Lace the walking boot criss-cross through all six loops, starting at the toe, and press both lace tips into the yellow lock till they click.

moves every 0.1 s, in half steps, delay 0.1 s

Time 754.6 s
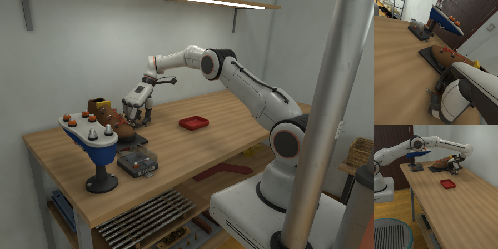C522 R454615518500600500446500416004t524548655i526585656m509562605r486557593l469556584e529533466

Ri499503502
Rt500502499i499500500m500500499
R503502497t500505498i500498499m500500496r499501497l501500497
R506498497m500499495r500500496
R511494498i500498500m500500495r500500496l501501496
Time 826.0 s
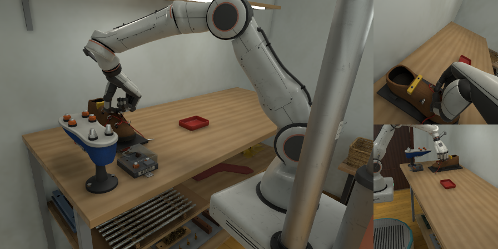C522 R434590490470595500565520574000t524556653i527576656m509561601r486557590l470556581e528498422

Rr500500496l501501497
Rm500500496r500501496l500501497
Rm500500496r499501496l500501497
Rm500500496r499501496l500501497
Rm500501496r499501496l500501497
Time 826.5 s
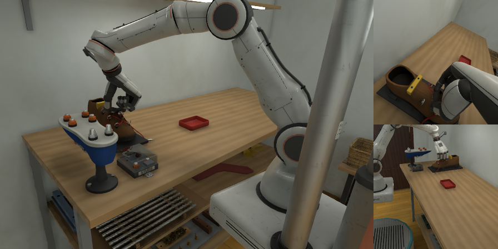C522 R434590490470595500565520574000t524556653i527576656m510561593r486558584l470558575e528498422

Rl500501497
Rm500502498r500502498
hold
R503500500501502501500
R503498500504502502500r499502499
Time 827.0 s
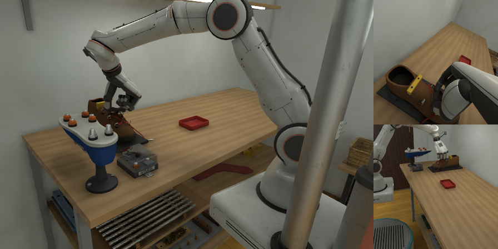C522 R434590490470595501565520574000t524556653i527576656m510564589r486560580l469560572e529498422

R503492500506500503500
R506486500508500503500
R507480502513502505500
R506480500514504506500
R506478503517506506500
